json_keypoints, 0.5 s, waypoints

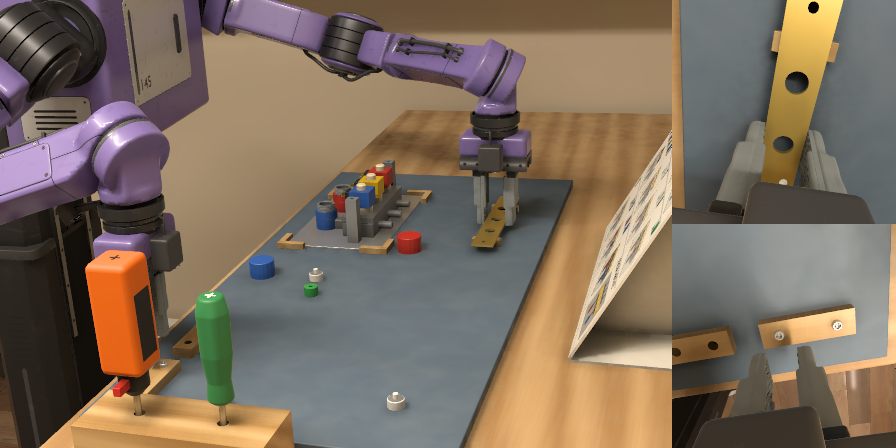R 291 -454 67, 0 0 -100, -6 -100 0, 22. L 604 51 32, 0 0 -100, -100 6 0, 30. Base. Camera 807 -1419 558, -27 90 -34, 96 27 -7
{"right": {"points": [291.1, -453.6, 187.1, 292.1, -432.8, 67.1, 289.7, -474.6, 67.1]}, "left": {"points": [604.4, 50.8, 152.1, 579.3, 52.4, 32.2, 628.8, 49.3, 32.1]}, "base": [0.0, 0.0, 0.000]}

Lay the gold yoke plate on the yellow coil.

{"right": {"points": [291.0, -453.5, 187.2, 292.0, -432.7, 67.2, 289.6, -474.5, 67.2]}, "left": {"points": [585.2, 51.7, 222.2, 574.7, 52.5, 102.3, 594.6, 51.2, 102.2]}, "base": [-0.1, 0.0, 0.000]}
